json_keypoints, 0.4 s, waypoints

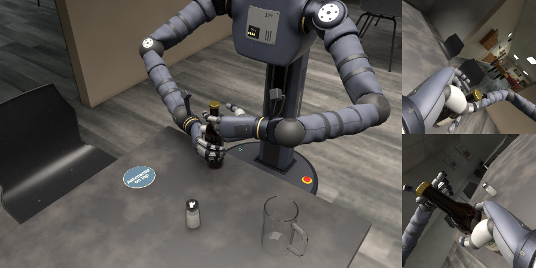R 514 132 99, -26 97 0, 97 26 1, 56, tips 15 11 124, 21 82 125, 4 83 125, -12 83 122, -27 85 109. L 539 122 226, -46 -87 -14, -89 46 6, 36, tips 15 -12 124, 15 -82 125, 6 -44 74, -10 -40 66, -22 -39 60. Camera 1232 648 787, -61 -52 -59, -63 77 -3
{"right": {"points": [545.0, 15.8, 98.9, 476.9, 121.8, 98.4, 550.5, 141.6, 98.8], "thumb": [15.0, 11.2, 124.2], "index": [20.9, 82.3, 125.4], "middle": [4.1, 82.6, 125.2], "ring": [-12.3, 83.2, 121.7], "little": [-27.2, 84.8, 109.3]}, "left": {"points": [594.5, 227.2, 242.2, 513.8, 135.2, 227.3, 563.7, 109.2, 224.1], "thumb": [15.3, -11.7, 124.2], "index": [15.4, -82.5, 125.3], "middle": [6.3, -43.6, 74.2], "ring": [-9.9, -40.2, 66.1], "little": [-21.5, -39.3, 59.7]}}

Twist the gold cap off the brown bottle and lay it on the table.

{"right": {"points": [544.5, 16.0, 99.6, 481.7, 123.4, 99.2, 544.9, 140.3, 99.5], "thumb": [15.0, 16.2, 124.2], "index": [20.9, 77.3, 125.4], "middle": [4.1, 77.6, 125.2], "ring": [-12.3, 78.1, 121.7], "little": [-27.2, 79.8, 109.3]}, "left": {"points": [594.4, 227.2, 242.3, 513.7, 135.2, 227.5, 563.5, 109.3, 224.2], "thumb": [15.2, -12.2, 124.3], "index": [15.5, -82.7, 125.3], "ring": [-10.0, -40.2, 65.5], "little": [-21.2, -38.9, 59.6]}}
